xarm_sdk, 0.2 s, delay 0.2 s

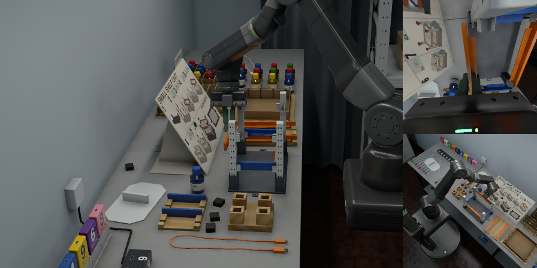R 522 -251 153, -1 21 -98, -100 -1 1, 7. Base. Camera 283 1454 936, 17 -89 -42, -98 -17 -5
arm.set_servo_cartesian([522.1, -251.4, 153.1, 179.3, 12.1, -89.7])
arm.set_gripper_position(55)
base.move(0.0, 0.0, 0.0)

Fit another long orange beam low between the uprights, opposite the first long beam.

arm.set_servo_cartesian([520.8, -251.6, 132.9, 179.5, 12.0, -89.8])
arm.set_gripper_position(0)
